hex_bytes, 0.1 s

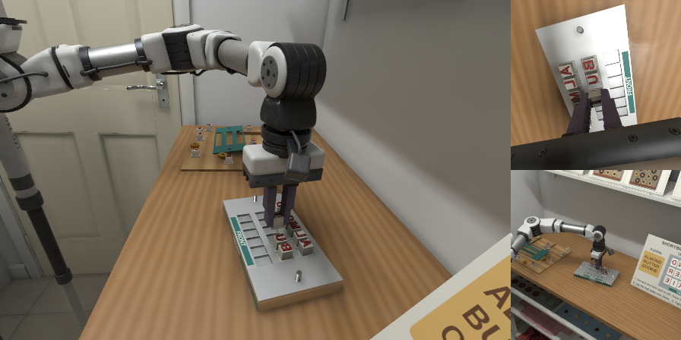R 50 260 347, 1 100 1, -96 1 -30, 17. Base. Camera 329, 2 45 89, 100 -5 0

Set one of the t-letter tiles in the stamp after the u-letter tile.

8037FF848800800800FFF800800800
